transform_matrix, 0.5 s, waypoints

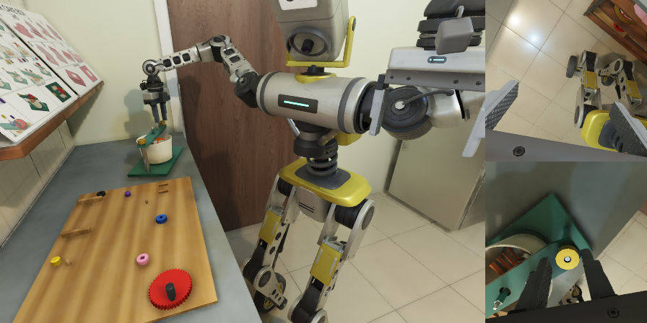R 195 -643 155, 0 1 -100, -91 -42 0, 36. L 195 281 309, 0 0 -100, 0 -100 0, 110. Base. Camera 613 359 441, -59 -67 -44, -74 67 -3
right matrix: 0.418 -0.908 0.003 0.195 -0.908 -0.418 0.005 -0.643 -0.004 -0.005 -1.000 0.155; gripper: 0.036
left matrix: 1.000 0.000 0.000 0.195 0.000 -1.000 0.000 0.281 0.000 0.000 -1.000 0.309; gripper: 0.110
base: 0.000 0.000 0.000

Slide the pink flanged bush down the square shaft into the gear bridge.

right matrix: 0.641 -0.767 0.005 0.223 -0.767 -0.641 0.002 -0.591 0.002 -0.005 -1.000 0.180
